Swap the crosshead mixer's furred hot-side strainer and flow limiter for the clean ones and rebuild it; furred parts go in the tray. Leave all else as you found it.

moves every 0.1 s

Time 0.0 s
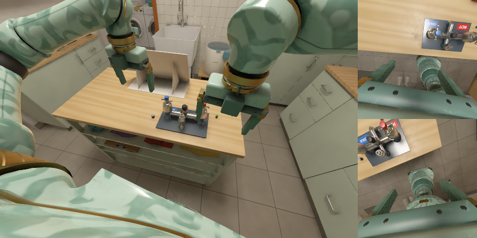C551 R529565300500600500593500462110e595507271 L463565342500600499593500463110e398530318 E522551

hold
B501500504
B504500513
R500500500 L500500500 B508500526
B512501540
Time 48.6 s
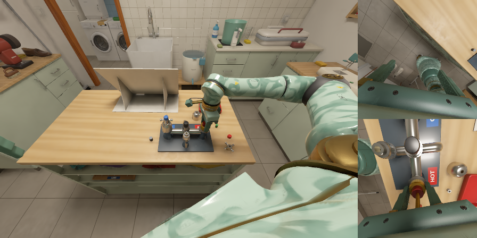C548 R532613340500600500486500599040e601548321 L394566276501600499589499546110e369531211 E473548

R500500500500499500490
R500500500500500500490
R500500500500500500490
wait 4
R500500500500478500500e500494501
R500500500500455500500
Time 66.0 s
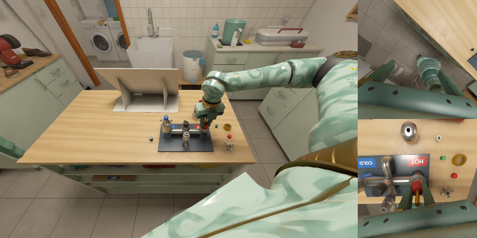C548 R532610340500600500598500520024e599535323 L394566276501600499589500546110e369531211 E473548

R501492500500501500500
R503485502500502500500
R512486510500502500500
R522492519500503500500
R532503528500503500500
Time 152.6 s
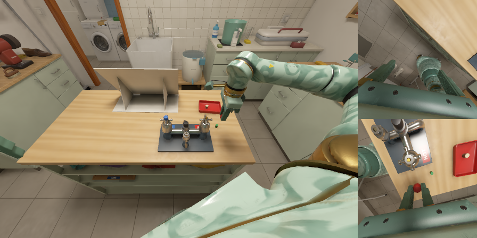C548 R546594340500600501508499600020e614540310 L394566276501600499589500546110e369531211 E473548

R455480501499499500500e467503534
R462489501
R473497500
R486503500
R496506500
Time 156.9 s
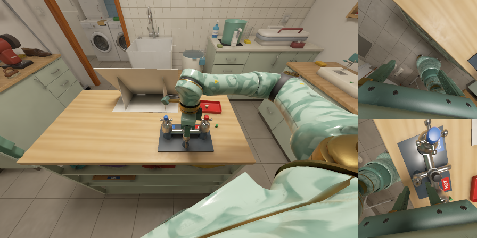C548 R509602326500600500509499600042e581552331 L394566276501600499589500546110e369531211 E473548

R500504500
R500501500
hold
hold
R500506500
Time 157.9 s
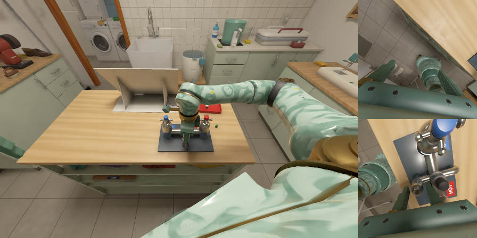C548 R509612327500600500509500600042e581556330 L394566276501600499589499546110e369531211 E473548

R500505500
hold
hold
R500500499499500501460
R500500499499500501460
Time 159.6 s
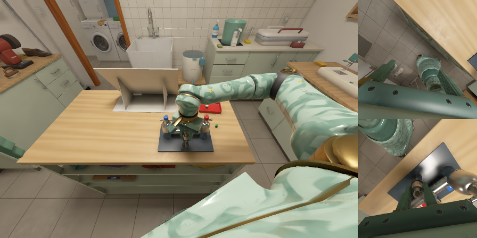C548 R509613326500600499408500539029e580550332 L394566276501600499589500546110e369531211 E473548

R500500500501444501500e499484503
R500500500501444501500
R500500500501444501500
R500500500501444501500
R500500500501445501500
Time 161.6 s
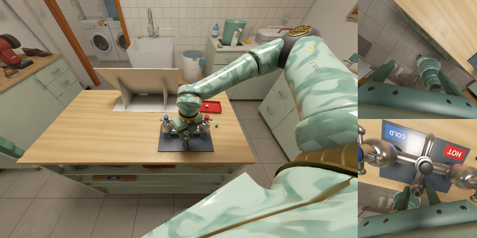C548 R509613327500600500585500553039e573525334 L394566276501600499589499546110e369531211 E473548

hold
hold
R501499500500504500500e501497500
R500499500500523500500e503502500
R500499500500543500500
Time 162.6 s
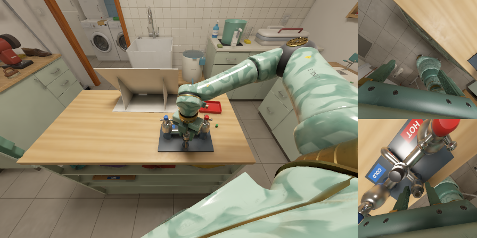C548 R509613327500600500580500440039e576531334 L394566276501600499589499546110e369531211 E473548

R500500500500554500500
R500500500500555500500
R500500500500554500500
R501500499500555500500
R501499499500555500500
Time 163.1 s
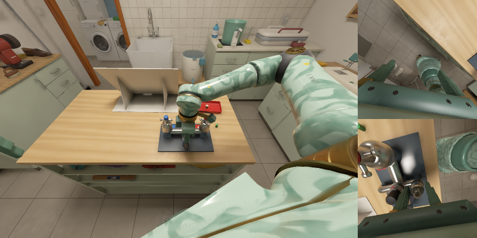C548 R509613326500600500490500401039e578536334 L394566276501600500589499546110e369531211 E473548

R500499500500554500500
R500500500500554500500
R500500500500554500500
R500500499500554500500
R500500499500555500500
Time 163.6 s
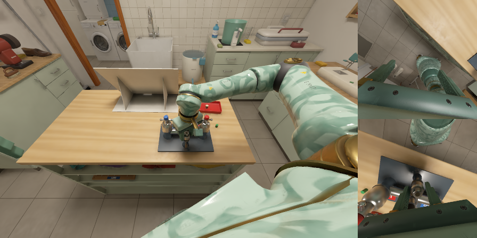C548 R509613326500600500410499456039e580543333 L394566276501600499589499546110e369531211 E473548

R500500500500554500500
R500499500500554500500e501508498
R500499500500554500500
R500500500500555500500
R501501499500555500500
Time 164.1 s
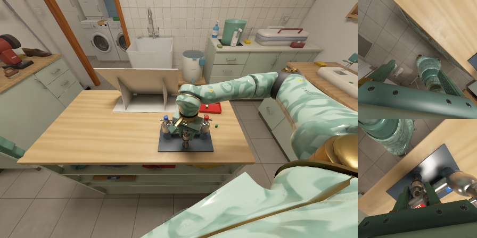C548 R509613327500600500416500554039e581549332 L394566276501600499589499546110e369531211 E473548

R500500500500555500500
R500499500500550500500
R500499499499532500500
hold
R500500500500502500500
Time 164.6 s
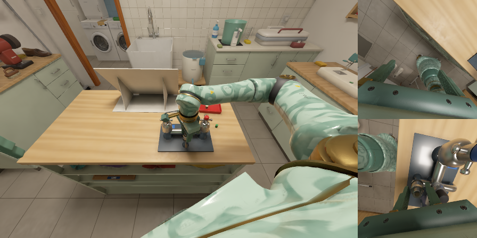C548 R509613327500600500460500592039e581554331 L394566276501600499589499546110e369531211 E473548

R501500500500500500461
hold
R500500499
hold
hold
hold
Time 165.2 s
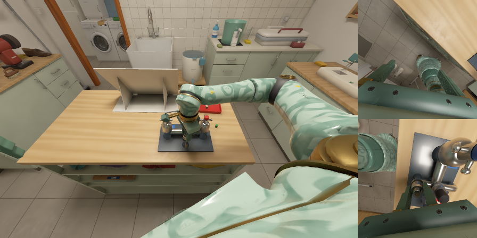C548 R509613327500600500460500592029e581554331 L394566276501600499589500546110e369531211 E473548

R500500500501477500500
R500500500501454500500
R500500500501446500500e498485504
R500500500501446500500
R500500500501446500500
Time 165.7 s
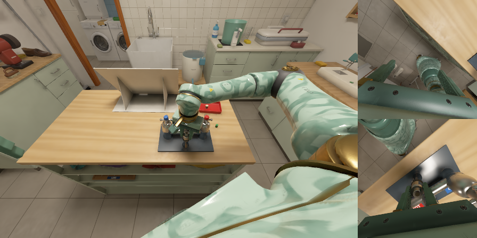C548 R509613327500600499405500531029e580548332 L394566276501600499589500546110e369531211 E473548

R500500500501446501500
R500500500501446501500
R500500500501446500500
R500500500501445501500
R500500500500446501500
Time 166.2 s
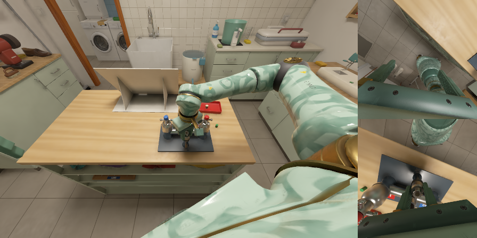C548 R509613327500600500423500436029e579542333 L394566276501600499589499546110e369531211 E473548

R500500500500445500500e497486502
R500500500500445500500
R500500500500445500500
R501500500501446500500
R501500500500446500500
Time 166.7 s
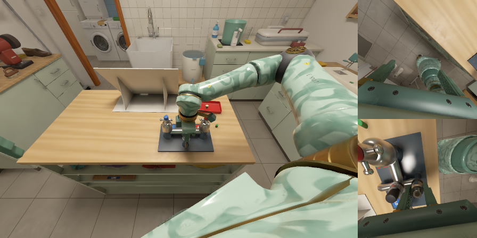C548 R509613327500600500515500401029e578536334 L394566276501600499589499546110e369531211 E473548

R501500500500446500500
R500500500501445500500
R500500500500445500500
R500500500500445500500e494486500
R500500500500445500500
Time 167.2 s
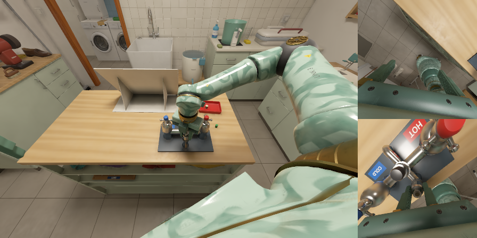C548 R509614327500600500592500461029e575531334 L393567276501600499589499546110e369532211 E473548

R500500500500446500500
R500500500500446501500
R500500500500446501500
R500500500500449500510
R500500500500468500500
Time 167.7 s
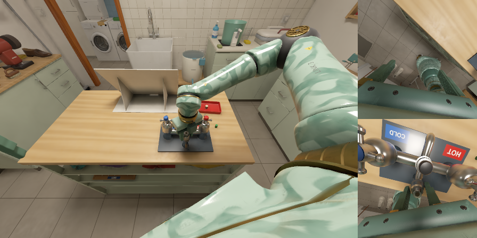C548 R509614327500600500588500548038e573525334 L393567277501600499589499546110e369532211 E473548

R500500500500489501500
hold
R501500499500504500500
R500500499500523500500
R500499500500543500500
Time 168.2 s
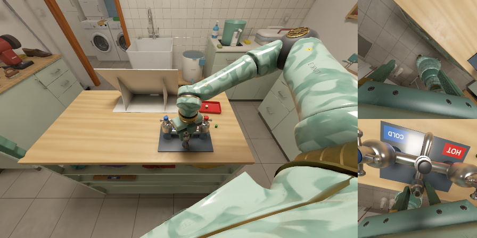C548 R509614327500600500593500536039e573526334 L393567277501600500589499546110e369532211 E473548

R500499500500553500500
R500500500500554500500
R500500500500555500500
R500500500500555500500
R500500499500555500500e504509500
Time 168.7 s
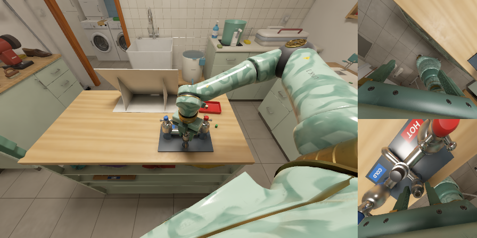C548 R509614327500600500580500439039e576532334 L393567277501600499589499546110e369532211 E473548

R501500500500554500500
R500499500500554500500
R500499500500554500500
R500500499500554500500
R500500500500555500500
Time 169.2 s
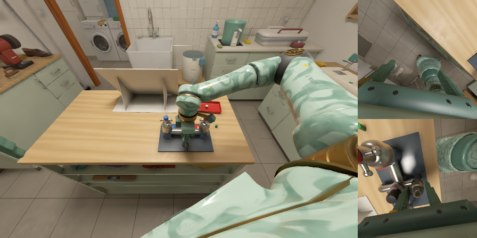C548 R509613327500600500490500400039e578537334 L393566276501600500589499546110e369531211 E473548

R501500500500555500500e503509499
R501500500500554500500
R500500499500554500500
R500499499500554500500
R500499499500554500500
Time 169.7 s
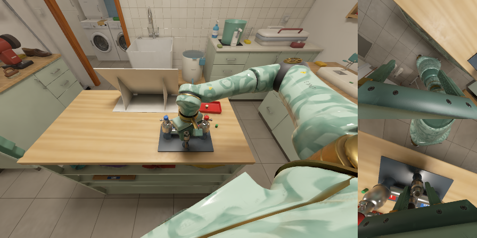C548 R509613327500600500410500456039e580543333 L394566276501600499589499546110e369531211 E473548

R500500500500554500500
R500500500500554500500
R500500500500554500500e501508499
R500500500500555500500
R500500500500555500500
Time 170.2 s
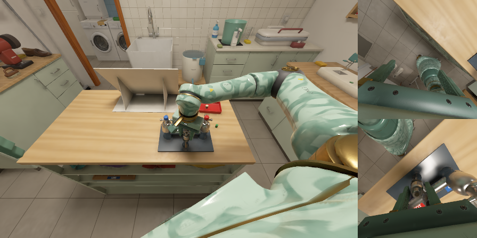C548 R509613327500600500416500554039e581548332 L394566276501600499589499546110e369531211 E473548

R501500499500554500500
R501499499499551500500
R500499500500532500500
R500500500500511500500
hold
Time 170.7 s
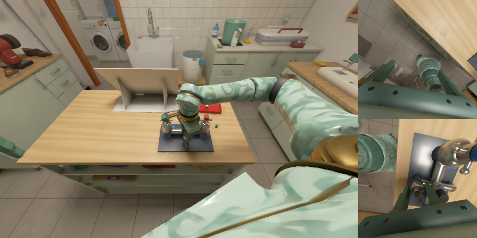C548 R509613327500600500460500592039e581553331 L394566276501600499589499546110e369531211 E473548

R500500500500500500461
hold
R500499500
hold
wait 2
R500499500500477500500
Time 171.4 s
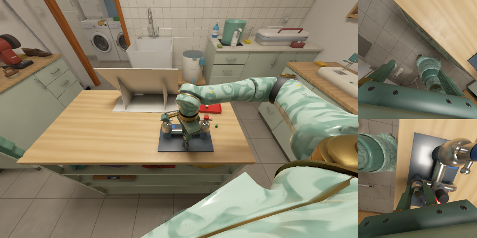C548 R509613327500600500456500590029e581553331 L394566276501600499589499546110e369531211 E473548

R500499500500454500500
R500499500501446500500
R500499500501446500500
R500499500501446500500
R500499500500446500500e498485503
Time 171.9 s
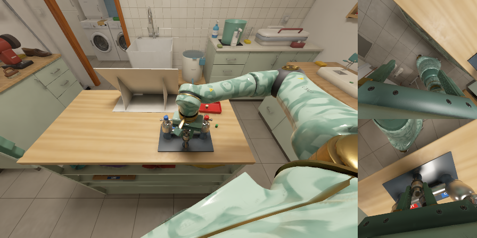C548 R509613327500600500401500512029e580547332 L394566276501600499589500546110e369531211 E473548

R500499500500445500500
R500499500501445500500
R500499500501446501500
R500499500500445500500
R500499500500445500500
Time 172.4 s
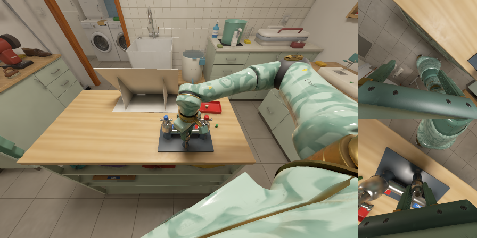C548 R509612327500600500438500421029e579541333 L394566276501600499589500546110e369531211 E473548

R500499500500445500500
R500499500500446500500
R500499500500445500500e497487501
R500500500500445500500
R500500500500445500500
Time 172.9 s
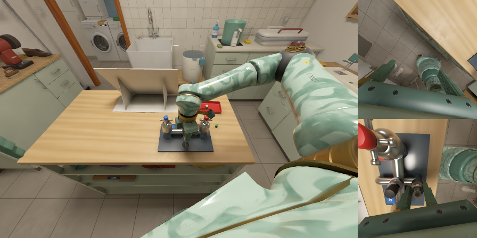C548 R509613327500600500525500403029e577535334 L393566276501600499589500546110e369531211 E473548

R500500500500446500500
R500500500500446501500
R500500500500446501500e496487500
R500500500501446500500
R500500500501445500500
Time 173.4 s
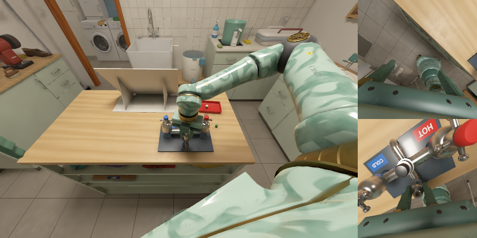C548 R509613327500600500598500480029e575529334 L394566276501600499589500546110e369531211 E473548

R500500500500445500500
R500500500500446500500
R500500500500450500510
R500500500500468500500
R500500500500488500500
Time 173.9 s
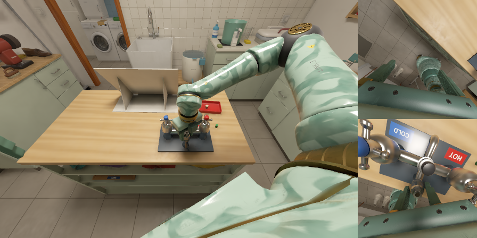C548 R509613327500600500583500556039e573524334 L394566276501600499589499546110e369531211 E473548

hold
R501499499500504500500
R500499500500523500500
R500500500500543500500
R500500500500553500500
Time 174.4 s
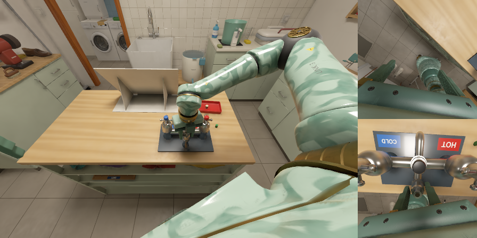C548 R509613327500600500598500517039e574526334 L394566276501600499589499546110e369531211 E473548

R501500499500555500500
R501499499500555500500
R500499500500554500500
R500500500500554500500
R500500500500555500500e504507500
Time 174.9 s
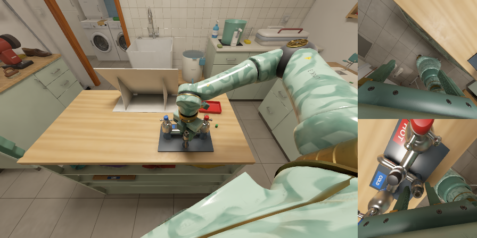C548 R509612327500600500566500425039e576532334 L394566276501600499589499546110e369531211 E473548

R500500500500555500500
R500499499500554500500
R500499499501555500500
R500500500501555500500
R500500500500555500500
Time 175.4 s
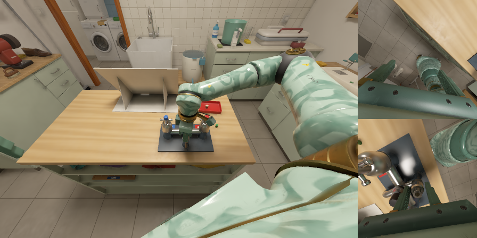C548 R509612327500600500470500405039e578537334 L394566276501600500589499546110e369531211 E473548

R500500500500554501500
R500500500500554501500
R501500499500554500500
R501499499500554500500
R500499500500554500500e501507499
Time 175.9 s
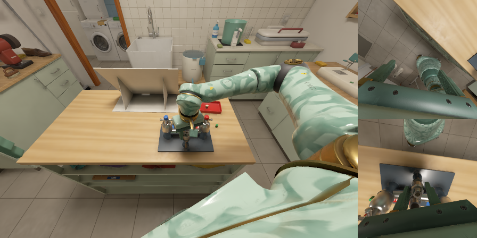C548 R509612327500600500406500465039e580543333 L394566276501600499589499546110e369531211 E473548

R500500500499554500500
R500500500499555500500
R500500500500555500500
R500500499500554500500
R500500499500554500500
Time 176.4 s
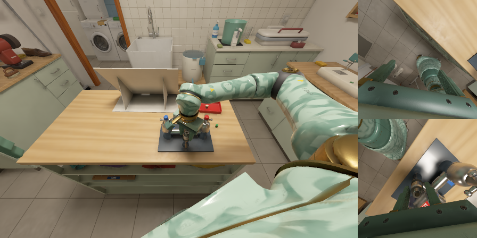C548 R509612327500600500428500570039e581549332 L394566276501600499589499546110e369531211 E473548

R500500500500550500500
R500499500500531500500
R500499499500512500500
hold
R500500500500499500461
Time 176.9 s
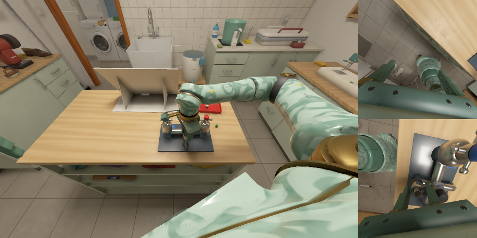C548 R509612326500600500460500592039e581552331 L394566276501600499589499546110e369531211 E473548

hold
hold
R500500500500500500500
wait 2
R500500500500478500500
R500500500500456500500
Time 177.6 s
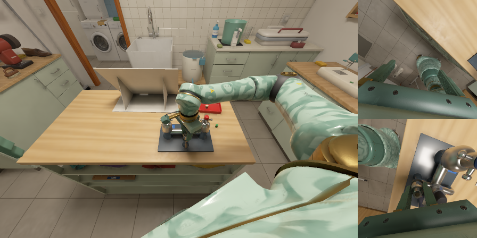C548 R509612326500600500448500586029e581552331 L394566276501600499589500546110e369531211 E473548

R500500500500448500500
R500500500501447500500e499485503
R500500500501447500500
R500500500501447500500
R500500500501447500500
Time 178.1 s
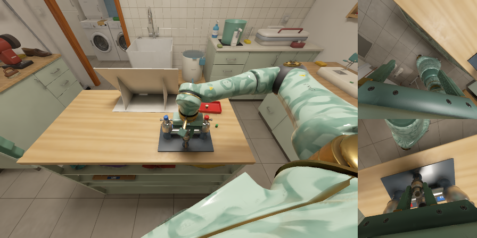C548 R509612326500600500400500495029e580545333 L394566276501600499589500546110e369531211 E473548

R500500500501447500500
R500500500501447500500
R500500500501447500500
R500500500501447501500
R500500500501447501500
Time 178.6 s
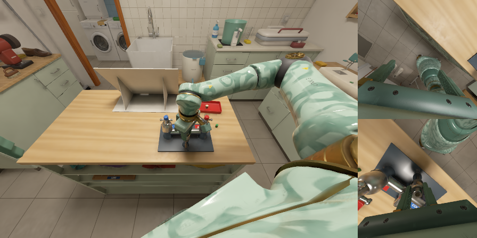C548 R509612326500600500450500413029e579539333 L394566276501600499589499546110e369531211 E473548

R500500500501447501500e497486501
R500500500500447500500
R500500500500447500500
R500500500500447501500
R500500500500448500500
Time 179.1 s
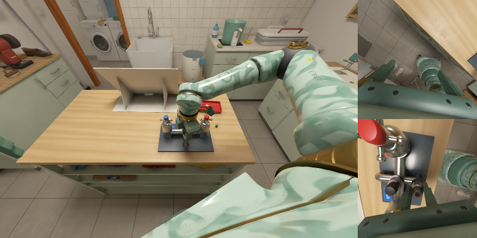C548 R509612327500600500545500411029e577533334 L394566276501600499589499546110e369531211 E473548

R500500500501447500500
R500500500500447501500
R500500499500447500500
R500500499500448500500
R500500499500447501500
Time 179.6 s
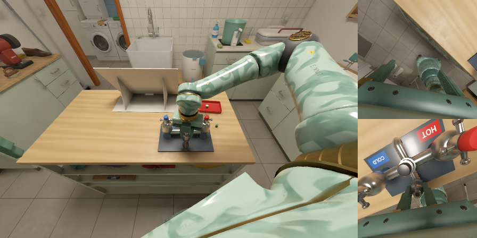C548 R509611326500600500599500488029e575528334 L394566276501600499589500546110e369531211 E473548

R500500499500446501500
R500500500500450500500e495488500
R500498500500461500500
R500497500500475500500
R501497499500488500500
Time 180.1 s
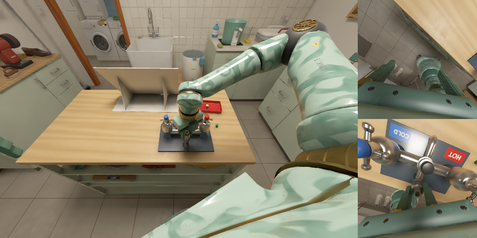C548 R509610326499600500584501554029e574523333 L394565276501600499589499546110e369531211 E473548

hold
R500499500
hold
hold
hold
R500492499
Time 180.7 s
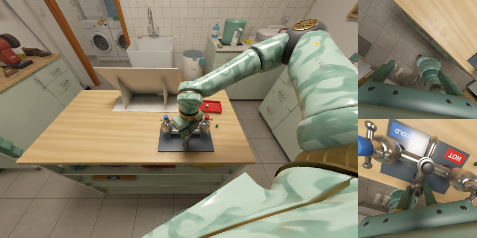C548 R509610326500600500583501556029e573522333 L394565276501600499589499546110e369531211 E473548

R499484499
R490477498
R478474495
R463477493
R453483491
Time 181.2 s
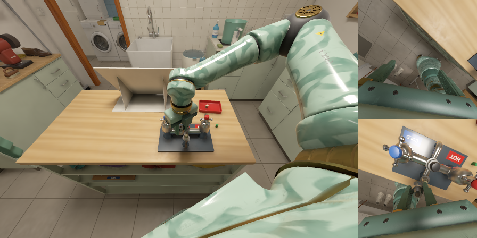C548 R500599325500600500583500556029e566516334 L394565276501600499589500546110e369531211 E473548

R447491489
R446499489
R447508490
R449517490
R454529491
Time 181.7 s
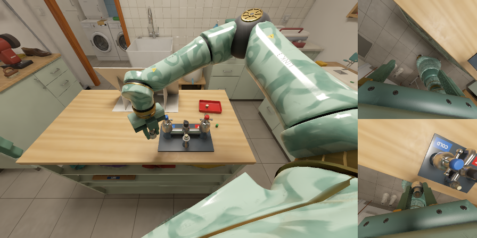C548 R472601319500600499583500556029e537519333 L394565276501600499589500546110e369531211 E473548

R462538493
R472546495
R481550497
R490545499
R496537500
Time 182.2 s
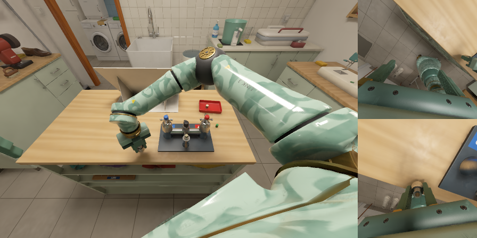C548 R458624317500600500583500556029e521536330 L394565276501600499589500546110e369531211 E473548

R500524500
R501514500
R501507500
R500504500500500500514
hold
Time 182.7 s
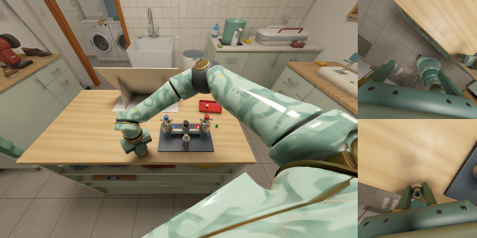C548 R457632317500600500583500556040e519541329 L394565276501600499589499546110e369531211 E473548

hold
R501499500
hold
hold
hold
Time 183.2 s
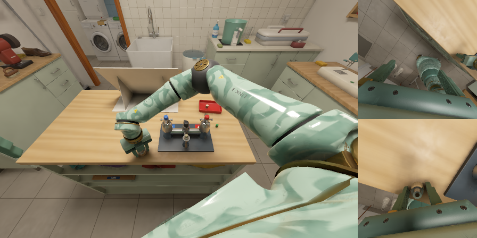C548 R457632317500600500583500556043e520541329 L394565276501600499589499546110e369531211 E473548

R500493499
R501484499
R501470500
R502458501
R507452501
